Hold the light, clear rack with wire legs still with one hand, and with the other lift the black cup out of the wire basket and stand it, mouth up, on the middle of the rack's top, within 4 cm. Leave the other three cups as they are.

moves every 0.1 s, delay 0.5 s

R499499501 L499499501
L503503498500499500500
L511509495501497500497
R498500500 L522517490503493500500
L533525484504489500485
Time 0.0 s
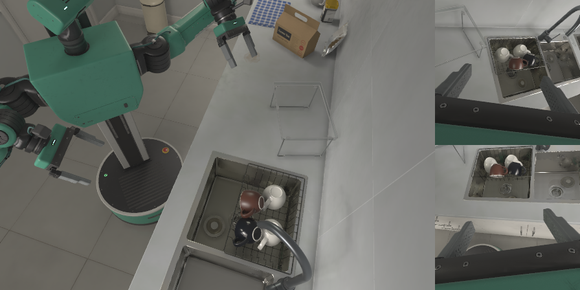C557 R420662341573568497494502400110e314679308 L526645427545568442437477426110e508655539

L540529481505487500500
L543531480505485500482
L544531480506484500500
L543530481506484500483
L543531481506483500500
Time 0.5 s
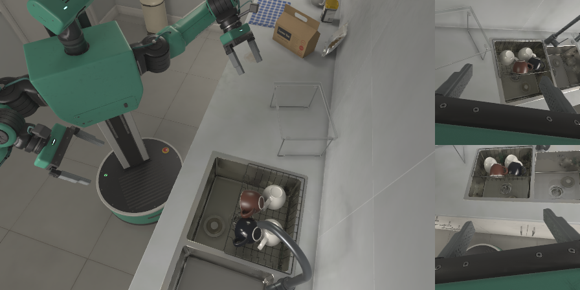C557 R420662341573568497494502400110e314679308 L533650424548570447443479420097e510653537

L543531481506483500484
L542532482506484500500
L541533482506484499493e522535452
L538533483505487499500e514530460
L536532484503490499500e510524464
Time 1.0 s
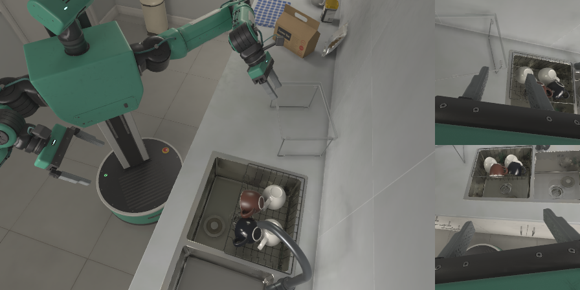C557 R420662341573568497494502400110e314679308 L560670411560575473471489405058e530658514

L531533488502493500500
L524528491501497499500
L517522494501499499500
L509514497
L503508499
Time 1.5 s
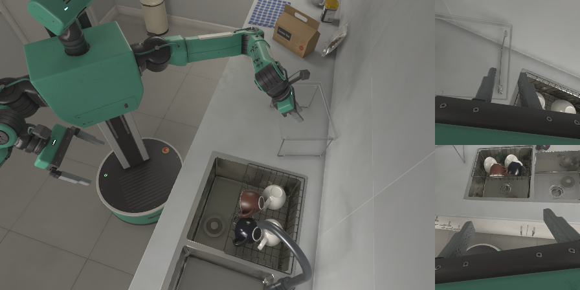C557 R420662341573568497494502400110e314679308 L582689401564577497497499400035e539675492

L501502501
hold
hold
hold
hold
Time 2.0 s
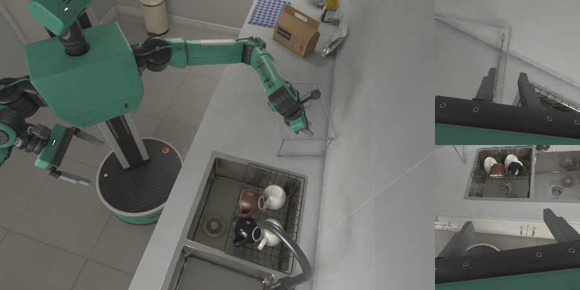C557 R420662341573568497494502400110e314679308 L591700398564577500500500400035e540679488

L498498500
L497497501
L497497501
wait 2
L501505501500500500497
L503512501
L504518502500499500497
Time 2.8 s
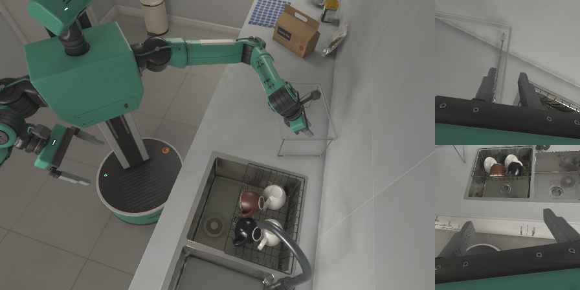C557 R420662341573568497494502400110e314679308 L591700398564576500500500400035e540679488

L505521502500499500492
L504519501
L503515501499500500496
L502511501
L501506501
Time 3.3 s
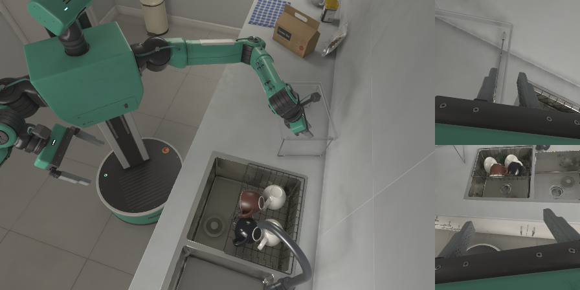C557 R420662341573568497494502400110e314679308 L592704398564577500500500400029e540679488

hold
L499499500
L499498500500500500489
hold
hold
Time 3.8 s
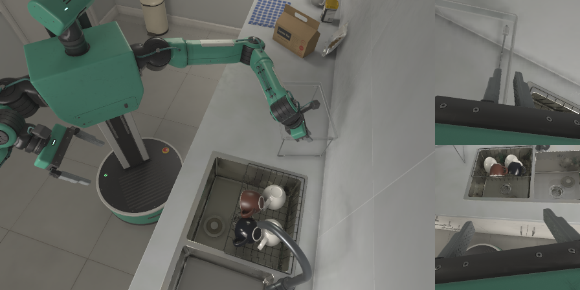C557 R420662341573568497494502400110e314679308 L595713399564577500501499400020e539681490

L498498501500500499492
hold
L499499501
hold
hold
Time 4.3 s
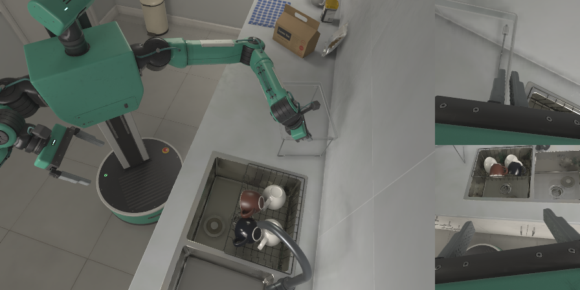C557 R420662341573568497494502400110e314679308 L595714399564577500501500400008e539681489

hold
L492499501500501500500
L484499502500503500500
L474499504500504499500
R498500501 L465498504500505499500
R501509505500499499500 L460499504500506499500
R506521509500499498500 L457499504500506500500
R512534515500498498500 L457499505500506500500
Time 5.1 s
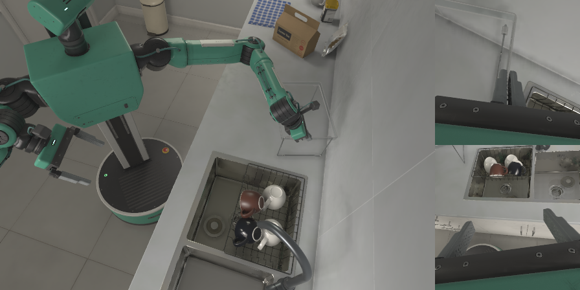C557 R420662341573568497494502400110e314679308 L593714399564577499499500400003e539680491

R518543522500497497496 L457498505500507499500
R524545528500497496500 L457499505500507500500
R528542532500496495488 L457499505500506501500
R531538534500496495500 L460499504500506500500
R533536536500496495490 L463498504500505499500
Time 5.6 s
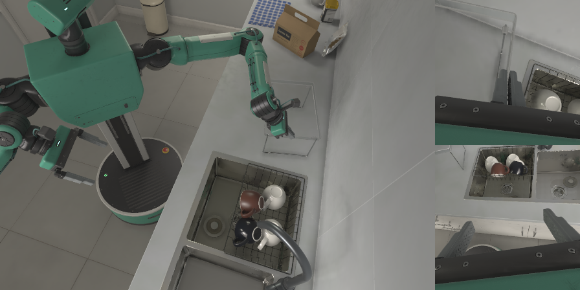C557 R422666343574567497495502400110e314682308 L576714401564577493489500401003e537675498

R535533537500495495500 L471499504500503500500
R537531537500495495490 L480499503500502501500
R539529537500496495500 L489500502
R540527536500496495490e538527521 L496499501500498500510
R542526536500496496500e538523522 L498498500500499499509
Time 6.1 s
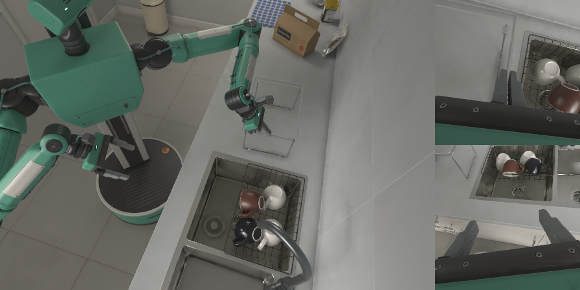C557 R438692360579561503502502400088e330705313 L551714403562576483473500404003e535669504

R542524535500496496490e537522525 L499498500500500499510
R543523536500496495500e536521527 L499498500
R544522535500496496494 L498496501500499500518
R546522533500497497500 L496492501
R547521531500498497500 L494486501
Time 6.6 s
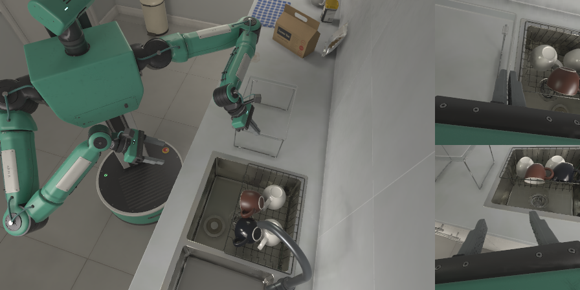C557 R460709380584554510511501401067e352722324 L544714404561577481471500404013e535669504

R546520527e535506528 L492477498
R544519523 L491468494500500500496
R539517518 L491459487
R533514512 L491456482
R524510506 L492461482
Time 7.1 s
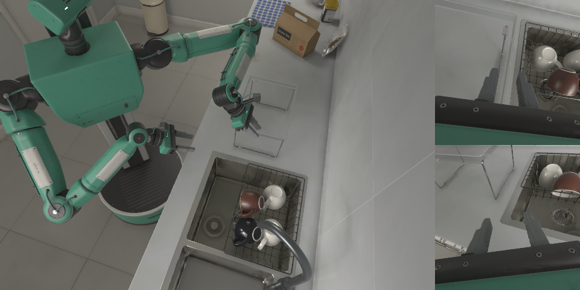C557 R483720398586548515517500402051e368730336 L544712404562577482471500404030e535669504

R514506502 L493471487e508507471
R506502501 L495483494
L497493499500500499497
hold
hold
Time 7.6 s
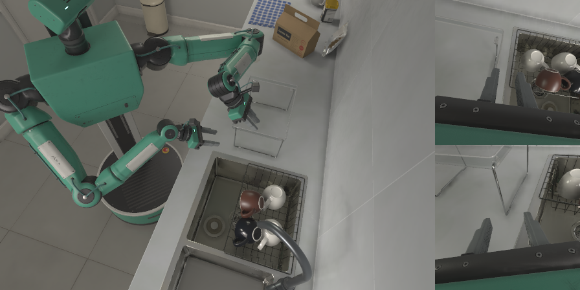C557 R508731411587547516518500402051e387732352 L540692398561577481471500404026e540678488

hold
hold
hold
hold
hold
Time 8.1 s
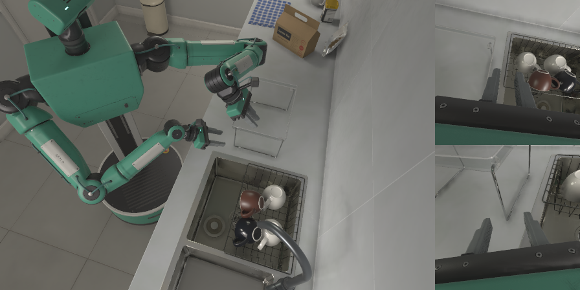C557 R510732411587547516518500402051e388732353 L538686396562576482471500404023e541678484

hold
R498498500
hold
hold
R498499501
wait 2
L498499500499500500500
L498500498498499501500
L498501496497497501500
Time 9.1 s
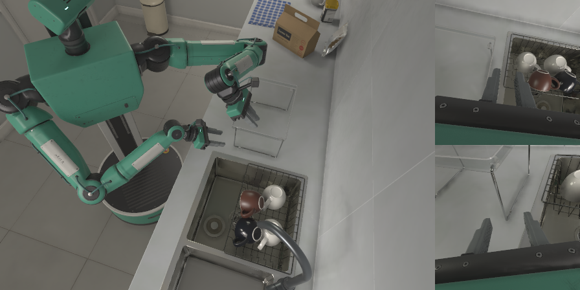C557 R510732411587547516518500402051e388732353 L538687396562576482471500404023e541678484

L498503494496496502500e501502497
L497504491494495502500e501500496
L497505489493493502500e501500492
L496506488492492503500e501501491
L495508486490491504500e501503491
L495510484489490505500e501504490
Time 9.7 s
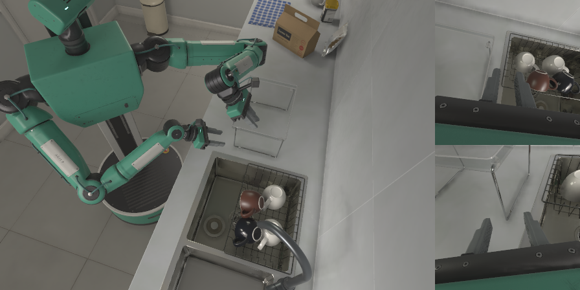C557 R510732411587547516518500402051e388732353 L538687395561577481473497404023e541678483

L495510481488489505500e501503487
L494511480487487505500e501503485
L492513479486486506500e501503485
L491513477486486507500e501503483
L490514476485485507500e501502482
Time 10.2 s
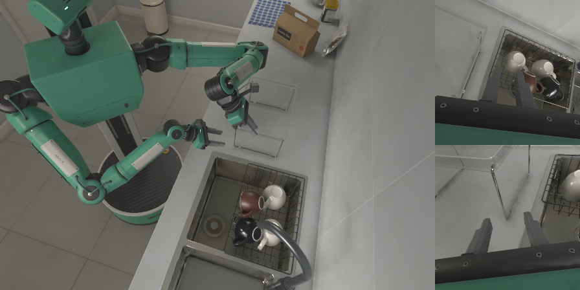C557 R510732411587547516518500402051e388732353 L537692387559577478489480403023e542680478

L489515475484483507500e501501481
L489515474483483508500e500500480
L488516473483482508500e500500478
L487516474483482508500e500499479
L486517473482482509500e499498478
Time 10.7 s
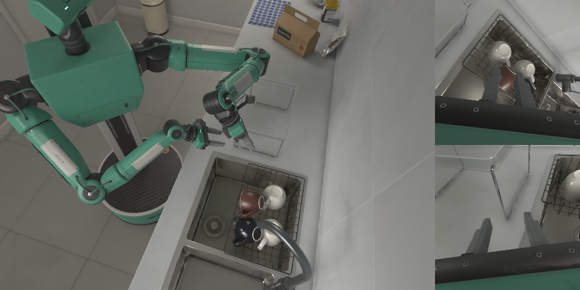C557 R510732411587547516518500402051e388732353 L534699375556578473518457412023e543681469

L485517473482481509500e499498477
L485517473482481509500e498496475
L485517474482481509500e498496477
L485517476482481510500e497496477
L486517477481482510500e497494479
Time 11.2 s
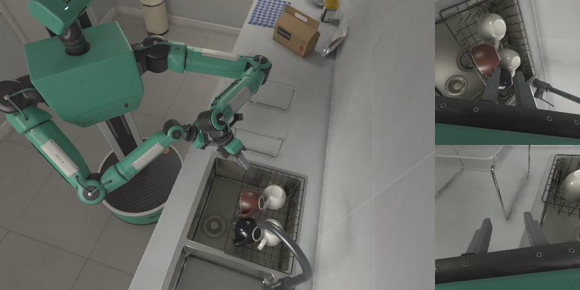C557 R510732411587547516518500402051e388732353 L527709361555577468552438441023e543681457

L486516477481482509500e496493477
L487516478482482509500e496492477
L487516479482483510500e495490477
L488515481482484509500e495491479
L489514483483485509500e494491479
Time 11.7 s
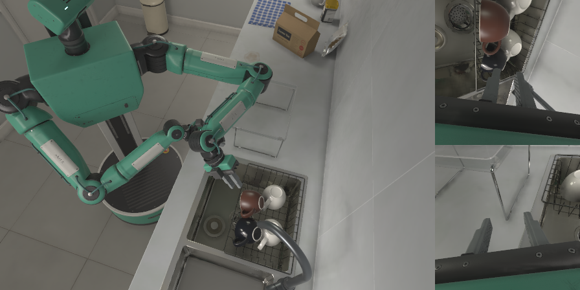C557 R510732411587547516518500402051e388732353 L521718347554575462575437482023e541679446

L491514484483485509500e494490480
L492513485483486509500e493490480
L493512486484487509500e493489481
L495511487485487509500e493490482
L497509488485488508500e493489483
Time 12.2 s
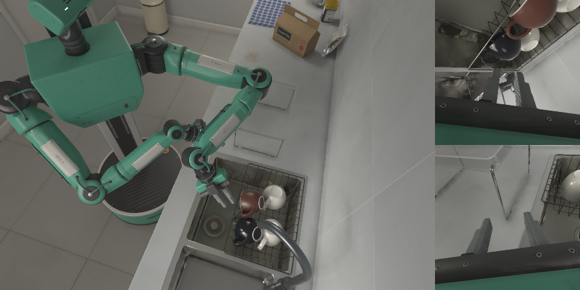C557 R510732411587547516518500402051e388732353 L514728335555570455584453529023e539674433

L497508490486490508500e493490485
Re499499500 L498507491487491508500e494490487
L500506492488491507500e494490488
L500506493489492506500e493490487
L501504493490493506500e493491488
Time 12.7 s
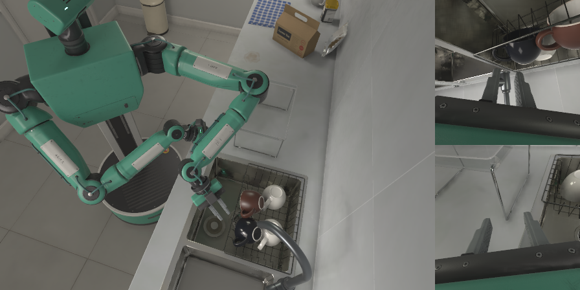C557 R510732411587547516518500402051e388732353 L511736326556565449576484563023e534667421

L501503495491494505500e494492490
L502502496492495505500e494494491
L501501496493496504500e496495494
L501501497494496503500e496497494
L501500497495497503500e496498494
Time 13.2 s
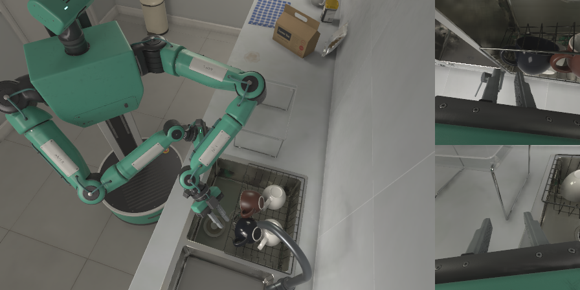C557 R510732411587547516518500402051e388732353 L511740322557560444565508575023e531662415

L500500498497498502500
L500500500498499501500e498498497
L499500500499499501500
hold
hold
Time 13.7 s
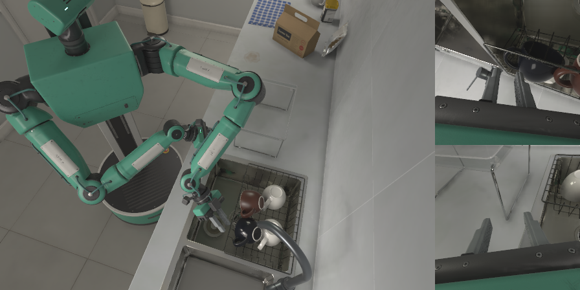C557 R510732411587547516518500402051e388732353 L512742319558557441557524579023e529658411

R509501505 L503502497501500499500e500510499
R520503509500500500494 L506506493501499499500e502519501
R527504511e521490513 L509511490502498499500e501524499
R528504511e523483508 L510511489503498498500e499523497
R516502507e517481498 L505506493
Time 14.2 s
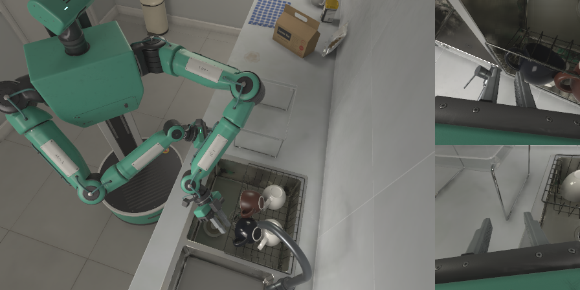C557 R510732411587547516518500402051e388732353 L513743318557556441554529579023e528657410

R504499503e510481489
Re506482486 L498498500
R502499501500499500486e507485492 L502501498
R510502503e510486500 L507506494
R514503504500500500487e512485502 L510509491
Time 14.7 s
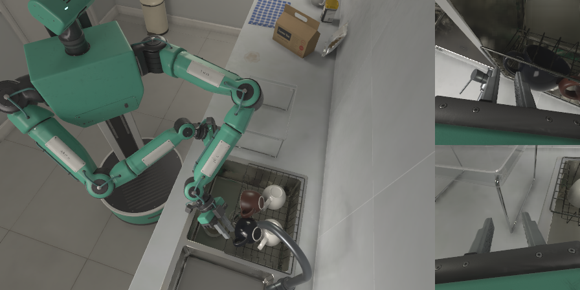C557 R522734416587547516518500402045e398726357 L517748313560557444552525582023e528667410

R510502503e511486500 L509509491500500499500
R504500501500500500489e506491499 L508508492
Re502495499 L506506493
R499499501500500500493 L506504494500500500500
L505504495
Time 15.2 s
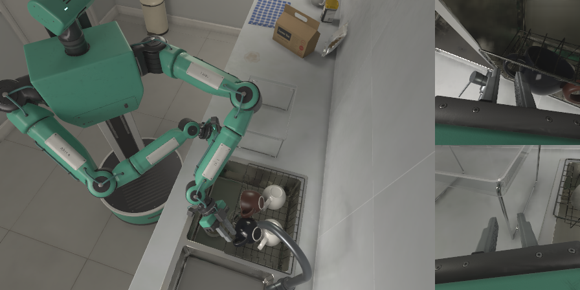C557 R526735416587547517519500402021e403718355 L519750311560557444552525581023e527668409

L503503497
hold
hold
L499499501500500500495
L498499501500500500477
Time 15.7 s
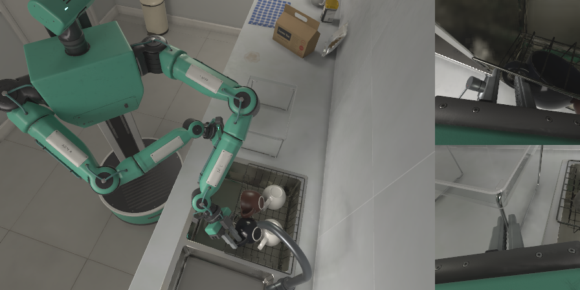C557 R528735417587547516519500402005e404715354 L524754307561557444553524582023e526671407

hold
L499498500
hold
hold
hold
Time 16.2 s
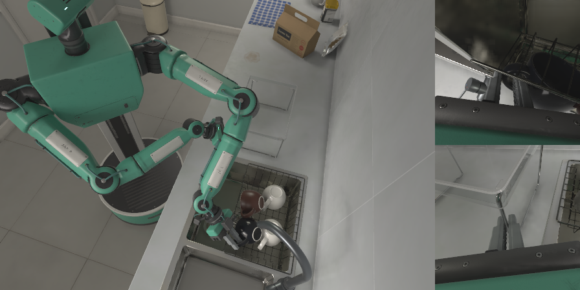C557 R528735417587547516518500402005e404715354 L524755307560557444552524582013e526672407

hold
L499495499
L499491498
L499488496
L499485495
L499480494
L499474495e499485497
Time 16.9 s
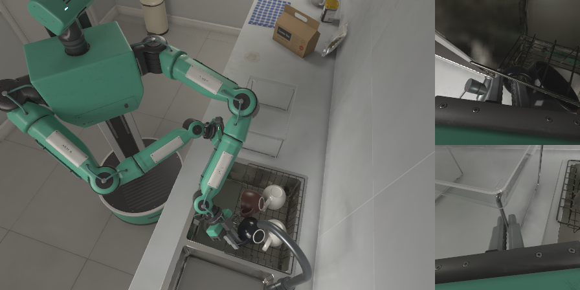C557 R528735417587547516518500402005e404715354 L524755306560557444552525582013e526672407

L499467497e500480500
L499461500500499500500e503480505
L501453507498498503500e509477516
L504447514495496507500e513475525
L507445520491493513500e517479535
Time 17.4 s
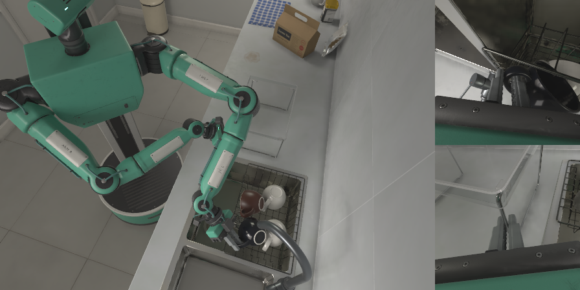C557 R528735417587547516518500402005e404715354 L524748303560557444552525582013e526667406

L508446524488491517500e519483543
L510450528486490518500e518489546
L512453531486489519500e517493550
L513458533486489520500e515497552
L514462534486490520500e512501552
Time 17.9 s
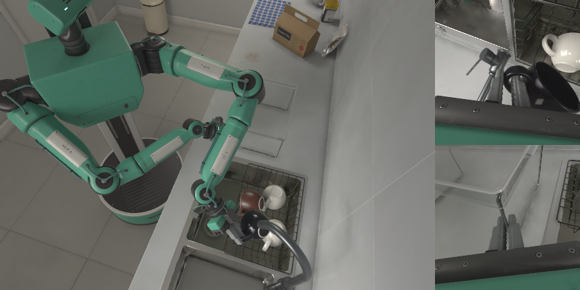C557 R528735417587547517519500402005e404715354 L525727306559559444548531582013e530656414

L516466535486490520500e509504552
L517467536485489520500e506506552
L517471538485489520500e503509552
L517474539486489520500e501512554
L518477540486489520500e497511551
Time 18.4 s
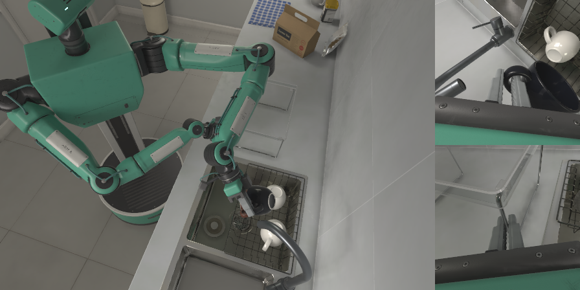C557 R528735417587547517519500402005e404715354 L533699323546564438510565575013e541651446

L518480541486489520500
L518483542486490520500
L518485543486490520500
L518488545486489520500
L516490544486489520500
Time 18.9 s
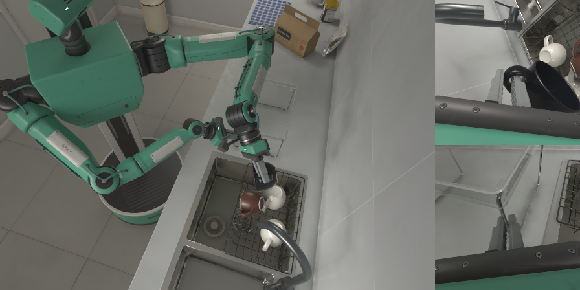C557 R528735417587547517519500402005e404715354 L542685341536562430472578555013e543654470

L516493545486489520500
L516497547486490520500
L514499548486490520500
L513501548486489520500
L512504549486489520500e467522538
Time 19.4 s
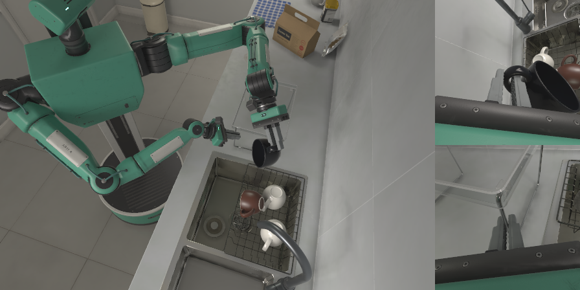C557 R528735417587547517519500402005e404715354 L553676364528555421433570525013e537663499

L512507549486490520500
L511511551486490520500
L509514552486489520500
L508516553486489520500e458528527
L507519553487490520500e458533521
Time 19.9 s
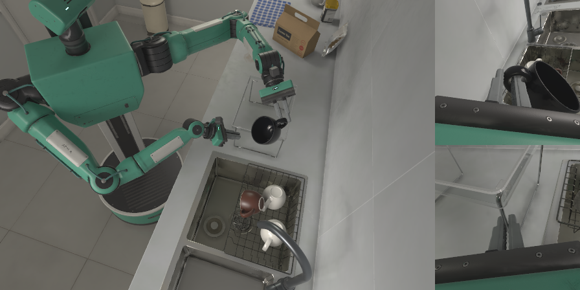C557 R528735417587547517519500402005e404715354 L563676393526541413407536490013e519675529

L505521548489492517500e461533515
L503521544491493513500
L502518536494495508500
L502515529497498504500
L501511521498499502500
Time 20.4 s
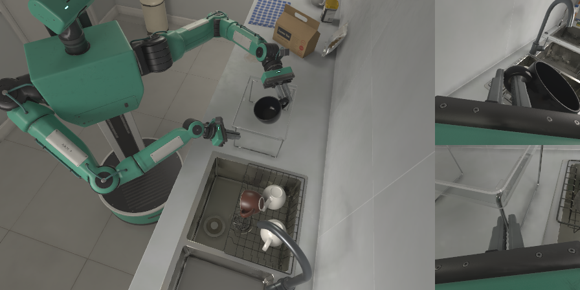C557 R528735417587547517519500402005e404715354 L568683419530529409405497468013e500686544

L500507513
L499503505
L499499501500500501500
L499498500
hold
